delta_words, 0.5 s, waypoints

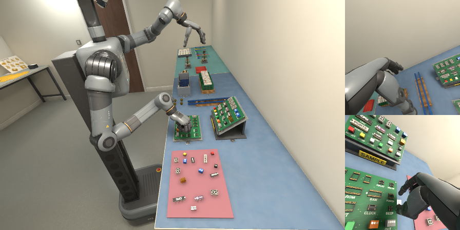R -2 589 703, 0 100 1, 87 0 -49, 13, tips 16 26 123, 25 67 125, 6 44 75, -13 40 66. L 108 186 1020, 0 100 0, -98 0 -22, 96, tips 17 13 122, 29 -106 123, 6 -107 125, -18 -107 121. Base. Camera 1509, -7 56 83, 99 12 0

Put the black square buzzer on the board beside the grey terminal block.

R right 99 down 2 near 169 cw 8 close 1t500500500i500499500m500500500r500500499 L right 1 down 1 tipaway 0 B500500500
